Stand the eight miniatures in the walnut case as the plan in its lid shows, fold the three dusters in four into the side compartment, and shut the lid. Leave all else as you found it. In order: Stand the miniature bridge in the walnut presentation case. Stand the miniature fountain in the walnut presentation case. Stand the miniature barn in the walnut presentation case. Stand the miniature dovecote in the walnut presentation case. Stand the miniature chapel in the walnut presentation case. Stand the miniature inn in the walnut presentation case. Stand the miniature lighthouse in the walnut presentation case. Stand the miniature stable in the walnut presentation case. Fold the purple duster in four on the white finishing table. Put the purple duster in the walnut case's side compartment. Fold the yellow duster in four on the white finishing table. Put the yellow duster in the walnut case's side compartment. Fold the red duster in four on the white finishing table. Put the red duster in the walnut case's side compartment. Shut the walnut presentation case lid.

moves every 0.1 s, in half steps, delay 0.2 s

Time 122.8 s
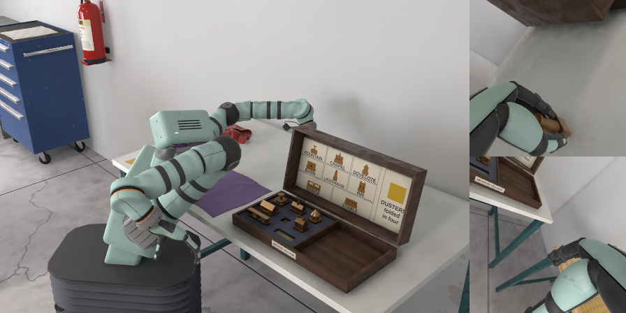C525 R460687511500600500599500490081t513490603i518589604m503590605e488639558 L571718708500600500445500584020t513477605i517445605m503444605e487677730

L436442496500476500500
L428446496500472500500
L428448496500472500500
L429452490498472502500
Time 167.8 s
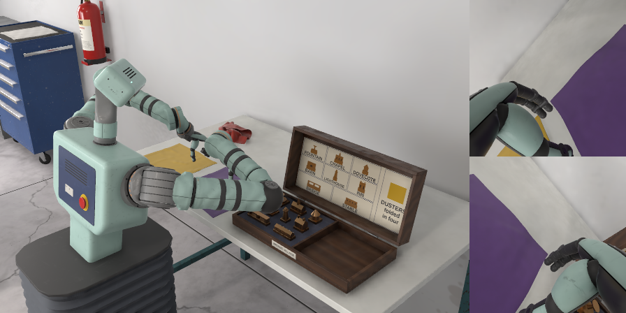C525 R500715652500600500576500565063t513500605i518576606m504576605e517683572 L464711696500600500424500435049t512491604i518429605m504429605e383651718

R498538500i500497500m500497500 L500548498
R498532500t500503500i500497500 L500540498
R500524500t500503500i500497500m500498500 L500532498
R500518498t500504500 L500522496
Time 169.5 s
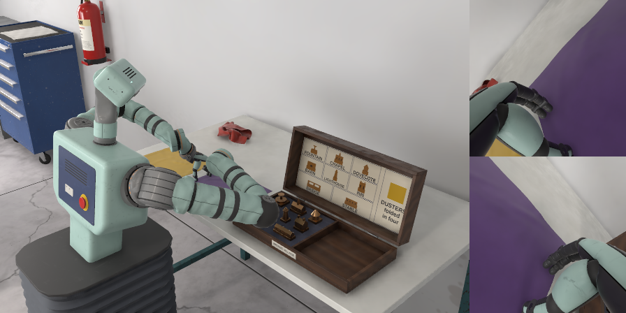C525 R500729653500600500576500565050t513509605i518571606m504571605e515692570 L465729695500600500424500435049t512491604i518429605m504429605e386663719

R498502500 L498502500
hold
L500498498
hold
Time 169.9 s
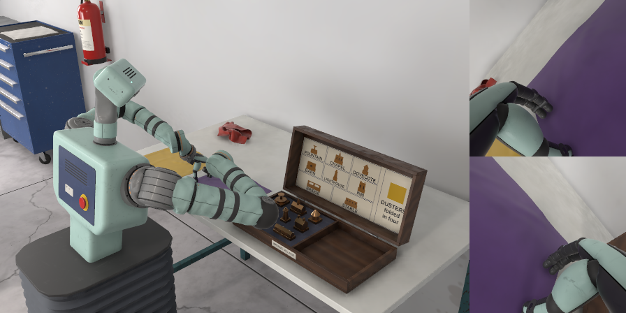C525 R500730653500600500576500565050t513509605i518571606m504571605e514693570 L465730695500600500424500435049t512491604i518429605m504429605e386663719

hold
hold
R500498498 L498500498
R500500498 L498502498
hold
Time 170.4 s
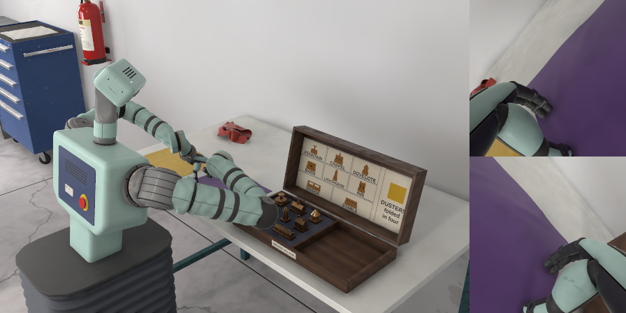C525 R500730653500600500576500565050t513509605i518571606m504571605e514693570 L465730695500600500424500435049t512491604i518429605m504430605e386663719

hold
Lt500501500
hold
Rt500499499
Lt501501500
Rt500501500i500499500m500498500 Lt501499500i500502500m500502501
Rt500507500i500497500m500497500 Lt501491500i500505500m500503500
Rt501519498i500489499m500493499 Lt501482498i500511499m500506499
Rt502529494i500482497m500490498 Lt501477496i500514498m500508499
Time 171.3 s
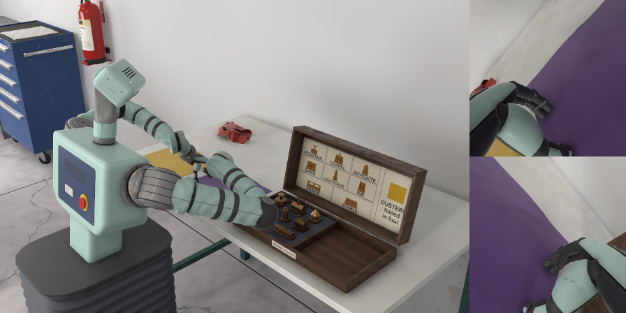C525 R500730653500600500576500565048t513509604i518570606m504570605e514693570 L465730695500600500424500435047t513490604i518431605m504430605e386663719

Ri500484497m500490498 Lt501484496m500507499
Rt500511497i500491498m500492499 Lt500494499m500506500
Rt499500501i500498500m500495500 Lt500501501i500502500
Rt499493503i500503501m500499501 Lt499505502i500499501m500501501
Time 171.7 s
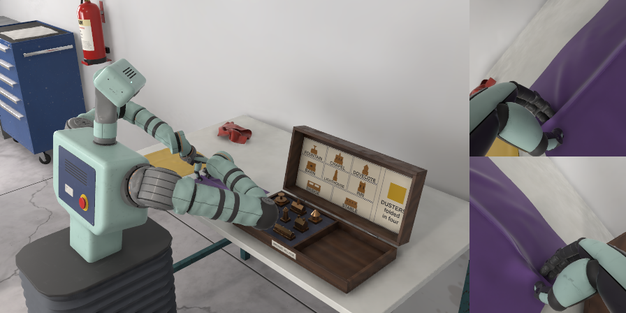C525 R500730653500600500576500565008t515536599i518553603m504559603e514693570 L465730695500600500424500435016t514470601i518444604m504439604e386664719

Rt499485504i500508502m500505502 Lt499510502i500494501m500497501
Rt499482504i500511502m500508502 Lt499513502i500492501m500495501
R498498500t499485502 Lt500511501i500492501m500495501
Rm500506501 Lt500509501i500493501m500495501
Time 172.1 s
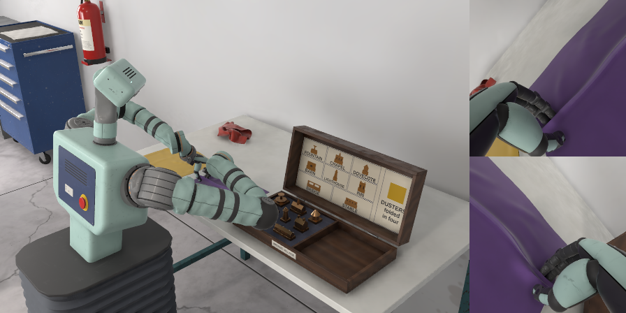C525 R500730653500600500576500565024t513523604i518559605m504560605e514693570 L465730695500600500424500435026t513479604i518440604m504439604e386663719

Rt500494500 Lt500507501i500495501
Lm500497501
Rt500501500i500499500m499501500 Lt500501500i500499500m500500501
Rt500503500 Lt500493499i500503499m500501500
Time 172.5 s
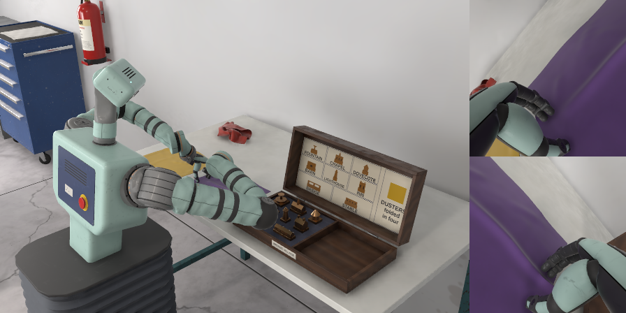C525 R500730653500600500576500565038t513514604i518564605m504565605e514693570 L465730695500600500424500435038t513486605i518436605m504435605e386663719

Rt501510499i500495499m500498500 Lt501486498i500508499m500503500
Rt501516497i500490498m500495499 Lt501480496i500511498m500505499
Rt502523494i500486497m500492498 Lt502479494i500513497m500507498
Rt502524492i500484496m500490498 Lt501483494i500512497m500508498
Rt501516494m500492498 Lt499512503i500495502m500500501
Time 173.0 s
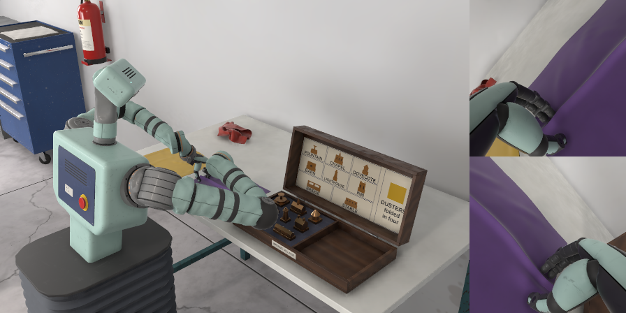C525 R500730653500600500576500565022t513525603i518557604m503562604e514693570 L465730695500600500424500435017t513471602i518444604m504439604e386664719

Rt500504499i500496499m500495500 Lt498518505i500491503m500498502
Rt500500501i499498500 Lt499516505i500493503m500499503
Rt499497502i499499501m500500502 Lt500506501m500501501
Rt499496502 Lt500499501i500501501
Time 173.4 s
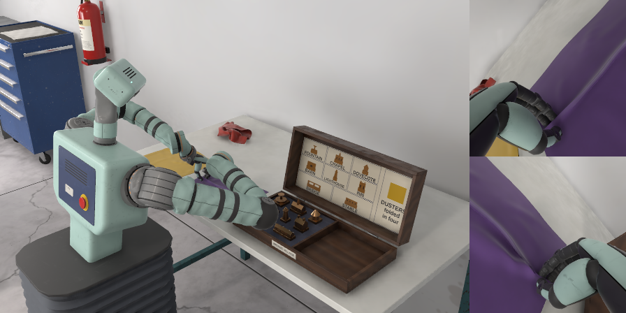C525 R500730653500600500576500565001t514537600i518550603m503553603e514693570 L465730695500600500424500435019t513476604i518445605m504442604e386663719

Rt499496502i500500501 Lt500493499i500503499
Rt499496502 Lt501482496i500510497m500505499
Rt500496502i501501501 Lt502475490i499515494m500508497
Lt503477490i499514494m500508497
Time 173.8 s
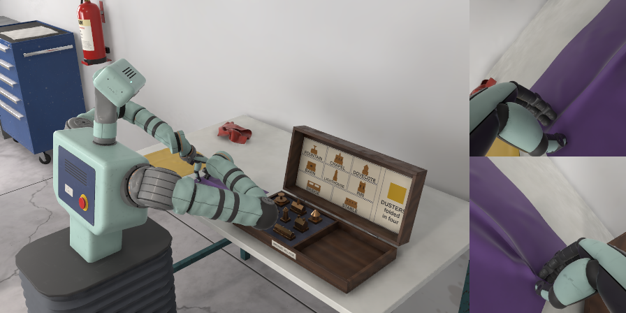C525 R500730653500600500576500565005t513534602i517549604m503552604e514693570 L465730695500600500424500435017t513475604i518446605m504444605e386663719

Rt500497501i500502501 Lt502484493i499511496m500506498
Rt500497501i500501501m500499501 Lt503483492i500512496m500505499
Rt500501500i500499500m500500501 Lt503480489i500515494m500506498
Rt501510497i500494498m500497499 Lt503481490
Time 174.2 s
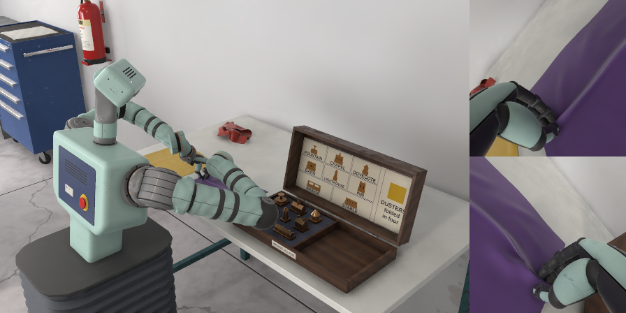C525 R500730653500600500576500565009t513530604i518550605m503553605e514693570 L465730695500600500424500435000t513463601i517452603m504451603e386664719

Rt502518494i499489496m500495498 Lt502485493i500512495m500504499
Rt502517493i499489496m500495498 Lt502484492i500514495
Rt503522488i499485493m501493497 Lt503481490i500516494m501505498
Rt503524487i499483492m501493497 Lt503479489i500517493m501506498
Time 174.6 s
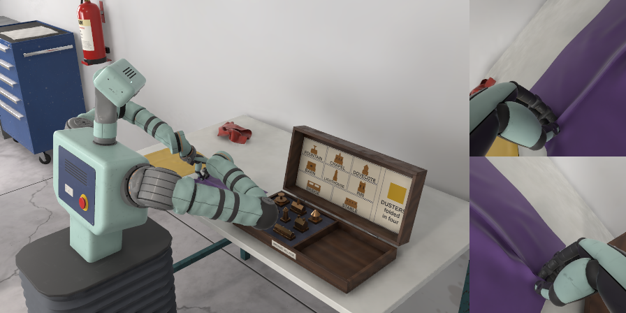C525 R500730653500600500576500565000t513535603i517547604m503549604e514693570 L465730695500600500424500435000t513463602i517452604m503452603e386664719

Rt504525486i500482491 Lt504477487i500518492m500507497
Rt504525486i500481491m500494497 Lt504476487i501519491
Rt503525486m500493497
Rt504525486 Lt503475486
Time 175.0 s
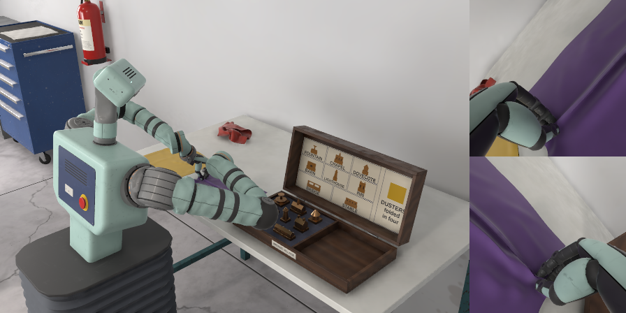C525 R500730653500600500576500565000t513537602i519547604m504547603e514693570 L465730695500600500424500435000t514463602i517452604m503455603e386664719

Lm501504498
Ri498480490 Li498520491
Rm500493497 L498500500502500500500
Lt502475486
L498500498
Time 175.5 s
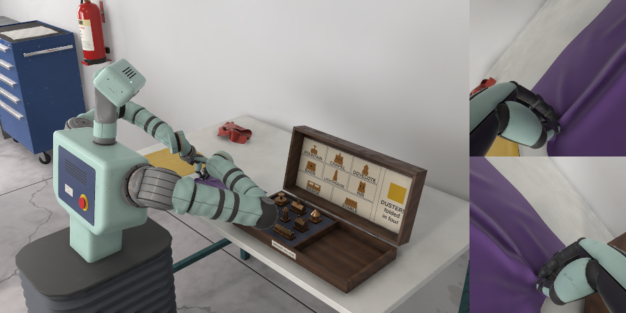C525 R500730653500600500576500565000t513537602i518547605m504547603e514693570 L465730695500600500424500435000t515463602i518452605m504457602e386664719

hold
Lt503474485i499521490m500504498
hold
Rt504526485
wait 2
R500492498 L500494500
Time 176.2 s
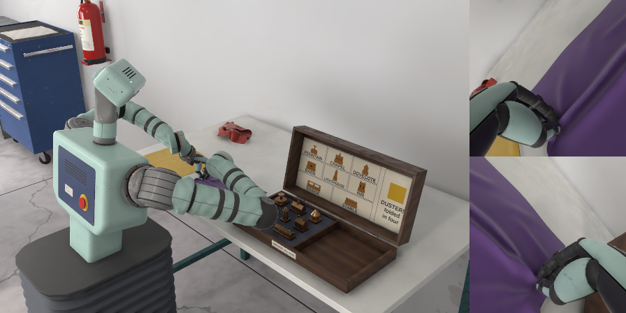C525 R500730653500600500576500565000t513537602i519547605m504547603e514693570 L465730695500600501424501435000t515463603i519452605m504458602e386663719

R500484498 L500488500
R498476498 L498478498e502482500
R496470498 L498468498
R498460498 L498460498
R500454498 L498454500
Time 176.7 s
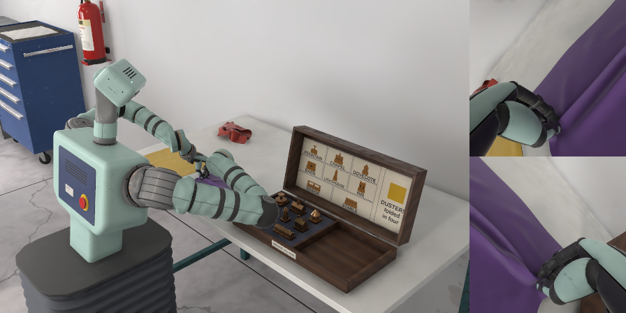C525 R500727653500600500576500565000t513537602i519547605m504547603e515691571 L465727695500600501424500435000t515463603i519452605m504458602e386660719

R500452498500500502500m500492497 L498452500
R498450498 L498450498
R498450498500500500500 L498450498
R498450498 L498450500
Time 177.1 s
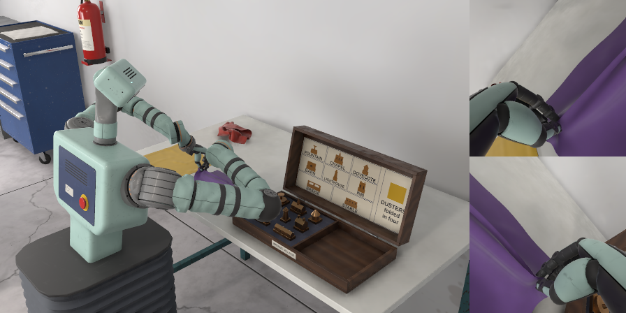C525 R500718653499600500576501565000t512537602i519547605m503547604e517685572 L464718696500600501424501435000t515463603i519452605m504458602e385654719

R500452498 L498452500498498500500
R500452498 L498454500
R500456498 L498458500
R498462498 L500462500
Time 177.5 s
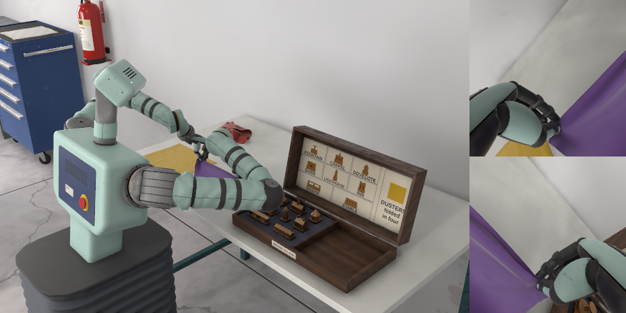C525 R500707653500600500576500565000t512537602i519547605m503547604e519677573 L464708696500600500425500434000t515463603i519452605m504458602e383648718

R498468498 L500468498
R500472498 L498472498
R500478498 L498478500
R498486498e500502502 L498484500
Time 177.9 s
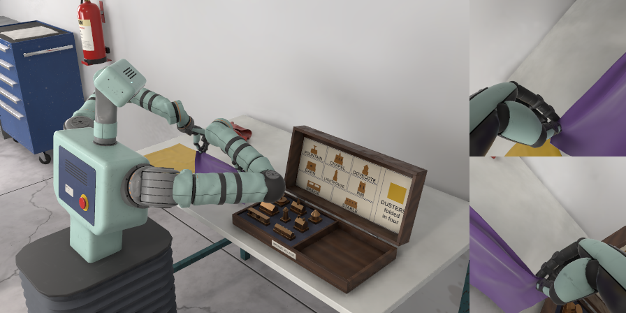C525 R500700653500600500576500565000t512537602i519547605m503547604e519672574 L464700696500600500425500434000t515463603i519452605m504458602e382645718

R498490498
L498496498
hold
hold
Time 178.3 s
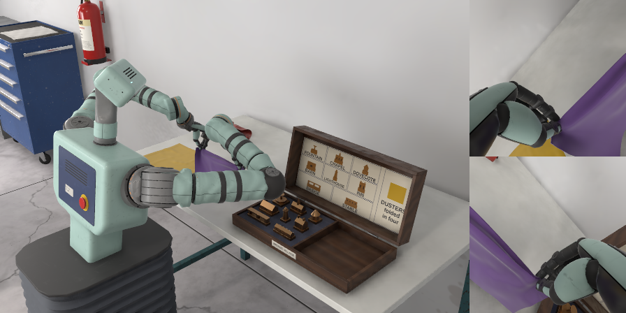C525 R500698653499600500576500565000t512537602i519547605m503547604e519672574 L464698696500600500425500434000t515463603i519452605m504458602e382644717

hold
hold
hold
hold
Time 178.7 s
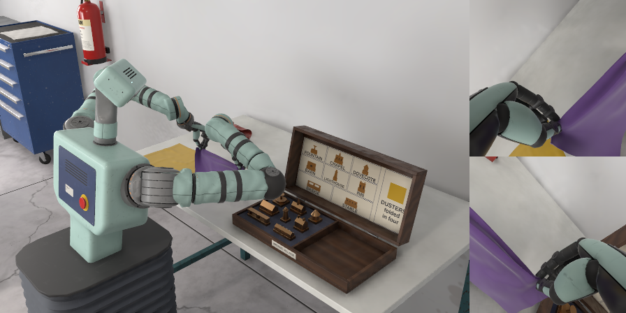C525 R500698653499600500576500565000t512537602i519547605m503547604e519672574 L464698696500600500425500434000t515463603i519452605m504458602e382644717

hold
hold
hold
hold
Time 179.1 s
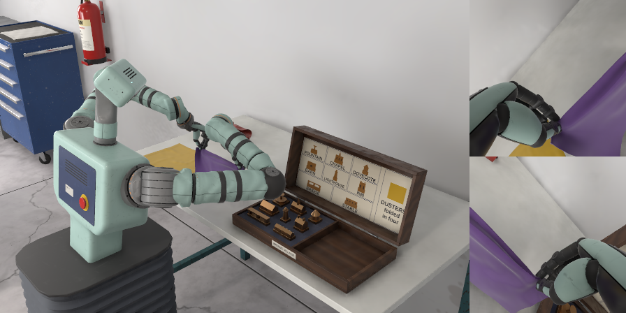C525 R500698653499600500576500565000t512537602i519547605m503547604e519672574 L464698696500600500425500434000t515463603i519452605m504458602e382644717

hold
hold
hold
hold
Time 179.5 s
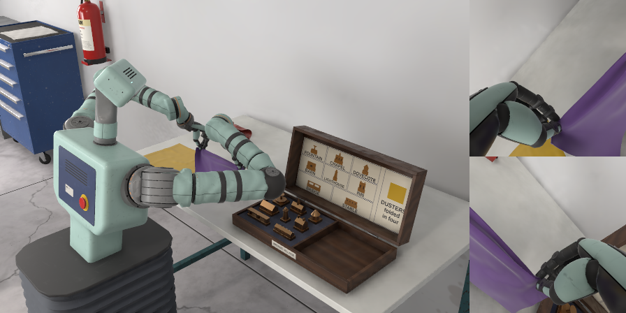C525 R500698653499600500576500565000t512537602i519547605m503547604e519672574 L464698696500600500425500434000t515463603i519452605m504458602e382644717

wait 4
R496494496 L496492496
R493490491 L493488493
R489484489 L487484489
R487480489 L485480487500502502500
R491480491 L489478491
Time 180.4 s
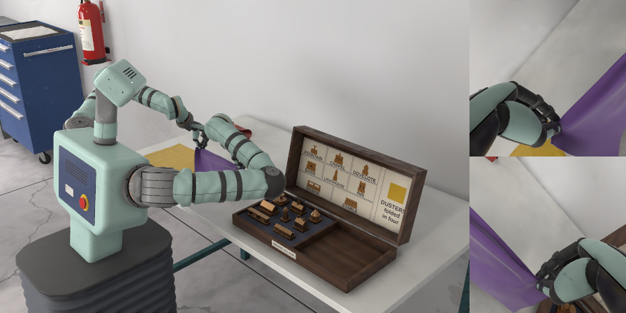C525 R500697652499600500576500565000t512537602i519547605m503547604e520670574 L464697695500600500425500434000t515463603i519452605m504458602e381642717

R498484496 L496482498
R511496507 L509494507
R521508516 L521508516
R524516520 L524516520
